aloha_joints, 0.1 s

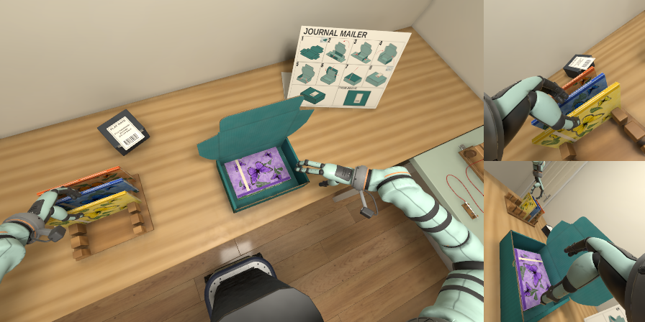R joints 2 69 7 126 103 -50 -5, 429 -274 191, 31 30 -90, 64 64 43, 81, tips 12 -10 103, 18 88 105, 4 89 105. L joints 60 81 -53 96 95 -55 54, 573 342 182, 1 -26 -97, -100 -4 0, 40, tips 13 -13 105, 17 -66 106, 4 -65 105. Torso joints 246. Base. Camera 344 30 774, 31 -21 -93, -37 -93 9
[1.043, 1.420, -0.926, 1.671, 1.659, -0.965, 0.945, 0.50, 0.013, -0.013, 0.105, 0.017, -0.066, 0.106, 0.004, -0.065, 0.105, 0.028, 1.207, 0.127, 2.198, 1.797, -0.865, -0.094, 1.00, 0.012, -0.010, 0.103, 0.018, 0.088, 0.105, 0.004, 0.089, 0.105, 0.246, 0.000, 0.000, 0.000]

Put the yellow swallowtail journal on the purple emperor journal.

[1.021, 1.408, -0.931, 1.668, 1.628, -0.938, 0.944, 0.41, 0.013, -0.017, 0.105, 0.017, -0.061, 0.106, 0.004, -0.061, 0.105, 0.028, 1.207, 0.127, 2.198, 1.797, -0.865, -0.094, 1.00, 0.013, -0.010, 0.104, 0.018, 0.088, 0.104, 0.004, 0.090, 0.106, 0.245, 0.000, 0.000, 0.000]
